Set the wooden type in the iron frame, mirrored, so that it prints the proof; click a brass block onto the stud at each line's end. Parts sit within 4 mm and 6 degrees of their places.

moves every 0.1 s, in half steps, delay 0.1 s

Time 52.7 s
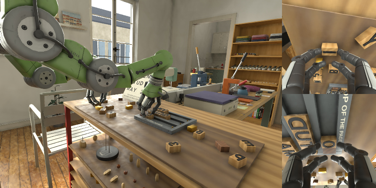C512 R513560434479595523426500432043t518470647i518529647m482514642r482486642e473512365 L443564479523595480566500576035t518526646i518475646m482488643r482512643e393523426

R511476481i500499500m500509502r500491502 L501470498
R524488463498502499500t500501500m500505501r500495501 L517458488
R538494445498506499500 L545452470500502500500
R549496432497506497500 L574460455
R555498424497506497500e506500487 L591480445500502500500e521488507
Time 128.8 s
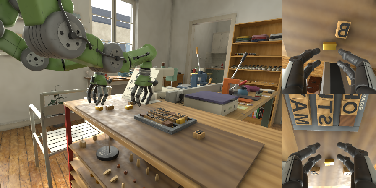C512 R504556459493600506432500427043t519470646i518529647m482529646r482471646e473500387 L445559461489598486578500437046t518531647i518469647m482469646r482531646e392503421

R447514548493498492500
R468516527
R484510510501500498500
hold
hold
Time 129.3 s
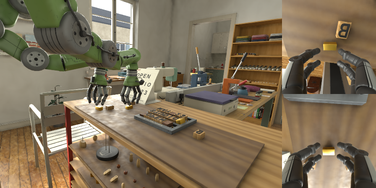C512 R492559471500600500433500426043t519470646i518529647m482529646r482471646e468497397 L445559461489598486578500438046t518531647i518469647m482469646r482531646e392503421

hold
hold
hold
L502500496
R502498496
hold
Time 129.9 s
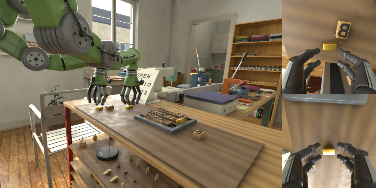C512 R492559471500600500433500426043t519470646i518529647m482529646r482471646e468497397 L445559461489598486578500438046t518531647i518469647m482469646r482531646e392503421

hold
hold
R501506498t500499500i500502500m500502500r500498500 L499506497
R501512498 L498512495
R501514498r500499500 L499514497
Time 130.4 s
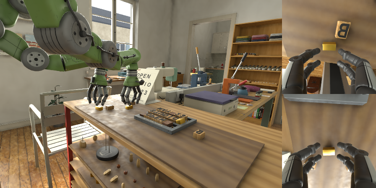C512 R493560471500600500433500426044t519470647i518530647m482530646r482470646e468497397 L445559461489598486578500438046t518531647i518469647m482469646r482531646e392504421

R501514498 L499516497
R499514497 L499514497
R499512497 L499512497
R499508497 L499508497
R501506498 L499508497
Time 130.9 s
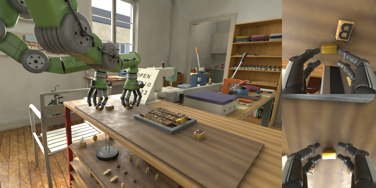C512 R493564471500600500433500426046t519469647i518531647m482531646r482469646e468498397 L445563461489598486578500438046t518531647i518469647m482469646r482531646e392506421

hold
R499500497
hold
hold
hold
hold
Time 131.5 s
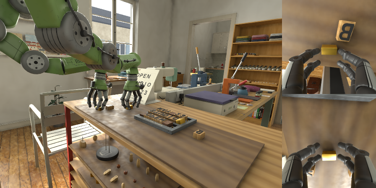C512 R493565471500600500433500426046t519469647i518531647m482531646r482469646e468499397 L445565461489598486578500438046t518531647i518469647m482469646r482531646e392507421

Rt500505500i500494500m500495500r500505500
R499500497t500511500i500489500m500489500r500511500
Rt500512500i500488500m500489500r500512500
Rt500505500i500496500m500499500r500502500
Rt500500499i500497498m500494498r500506498
Rt500503497i500492496m500487495r500513495
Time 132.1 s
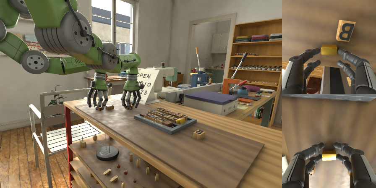C512 R493565471500600501433500426024t519481646i518521647m482527647r482474647e468499397 L445565461489598486578500438046t518531647i518469647m482469646r482531646e392507421

Rt500509496i500485494m500480493r500520493
R501496498t500508497m500480493
R501480498
R504462495t500501500i500498500
R527450479500502500500
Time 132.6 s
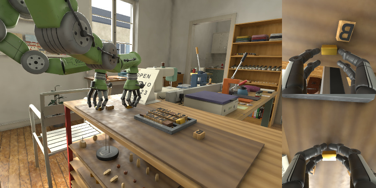C512 R493563471500600501433500426002t519488642i518506641m482526646r482475646e468498397 L445565461489598486578500438046t518531647i518469647m482469646r482531646e392507421

R551448460e521480479 Le502502501
R574466444500502500500
R589488435498504499500
R595500432
R595496432500502500500
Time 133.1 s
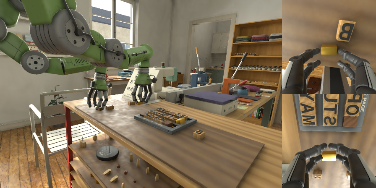C512 R511555458500600500431500428002t519488643i518506641m482526646r482475646e474496391 L445565461489598486578500438046t518531647i518469647m482469646r482531646e392507421

R593496433500502500500
R593498433500504500500
R594498433
R593498431498502499500
R593498433498504499500
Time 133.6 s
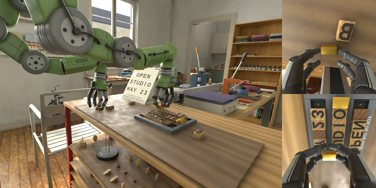C512 R537555440499600500429500429002t519488643i518506641m482526646r482475646e485496383 L445565461489598486578500438046t518531647i518469647m482469646r482531646e392507421

R594498435
R589502435501502498500
R580502442501502498500
R558506456
R538510471499502497500
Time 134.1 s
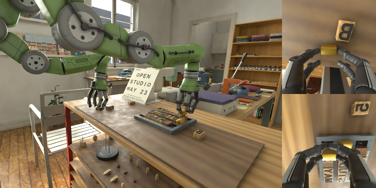C512 R562556424499600500428500431002t519488643i518506641m482525646r482475646e498492378 L445565461489598486578500438046t518531647i518469647m482469646r482531646e392507421

R517506486
hold
R496498498
hold
hold
